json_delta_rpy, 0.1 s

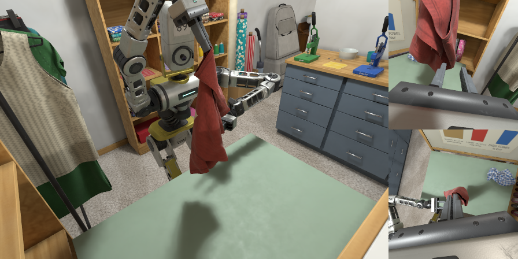R 431 -147 1372, 41 19 -89, 42 -91 0, 2. L 349 -78 1013, 21 -98 -3, -98 -21 0, 34. Base. Camera 895 -536 1523, -67 47 -57, 61 79 -7

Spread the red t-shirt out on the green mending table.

{"right": {"grip": 0.00}, "left": {"position": {"x": 0.5, "y": -2.2, "z": 0.0}}}
